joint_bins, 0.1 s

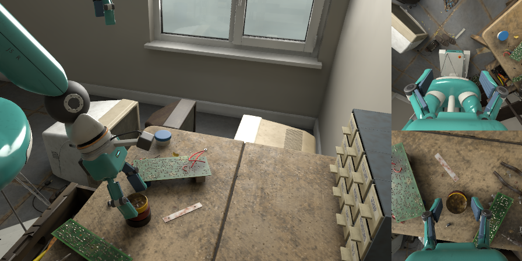R joints 41 11 125 -63 12 49, 386 -500 54, 35 -24 -91, -57 -82 0, 63. L joints -36 41 58 -16 94 37, 490 -24 289, 0 0 -100, 0 -100 0, 96. Torso joints 446. Camera 258 -957 512, 42 73 -54, 87 -49 2

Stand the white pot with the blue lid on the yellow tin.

125 123 127 147 132 110 167 128 128 129 128 128 128 255 128
